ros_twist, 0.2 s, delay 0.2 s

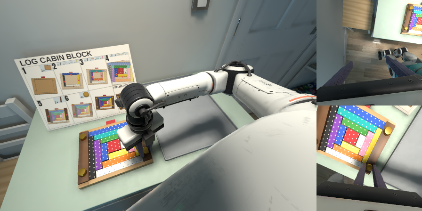R 337 -126 46, 0 0 -100, 5 -100 0, 25. L 260 402 307, 0 0 -100, 0 -100 0, 128. Base. Head -34 48. Camera 135 -45 524, 55 -38 -74, -56 -83 0

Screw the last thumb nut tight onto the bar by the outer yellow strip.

right_twist: {linear: {x: -0.002, y: -0.003, z: 0.000}, angular: {x: 0.02, y: 0.01, z: -2.02}}
right_gripper: {position: 0.000}
left_twist: {linear: {x: 0.000, y: 0.000, z: 0.000}, angular: {x: 0.00, y: 0.00, z: 0.00}}
left_gripper: {position: 0.128}
cmd_vel: {linear: {x: 0.000, y: 0.000}, angular: {z: 0.00}}
head: {pan: 0.00, tilt: 0.00}
